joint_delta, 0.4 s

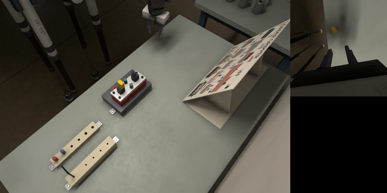R joints -103 99 92 133 85 84 48, 520 212 92, -1 2 -100, 98 22 -1, 40. Torso joints 672. Base. Camera 1019 -389 823, -35 36 -87, 74 67 -2

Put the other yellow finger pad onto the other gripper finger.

R436480523462519490441500
